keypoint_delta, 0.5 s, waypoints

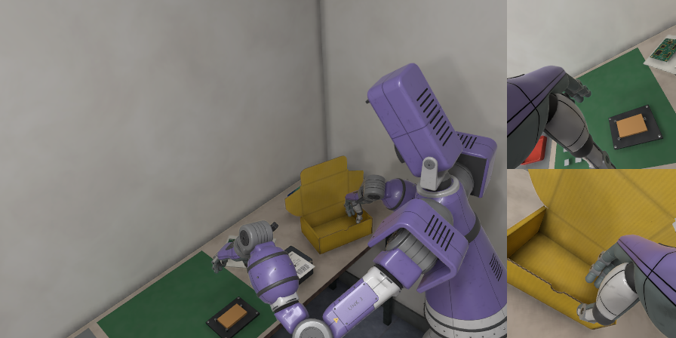R 229 1171 1387, 0 100 0, -39 0 92, 33, tips 15 23 124, 21 70 125, 4 71 125, -12 72 122. L -177 1010 1002, 0 100 0, 82 0 -57, 96, tips 15 12 123, 21 -106 124, 4 -106 125, -13 -107 122. Base. Camera 1291, -7 55 83, 99 13 0

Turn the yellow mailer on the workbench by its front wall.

R500514500495499512505499488t500507500i500492501m500493500r500492500 L500500500
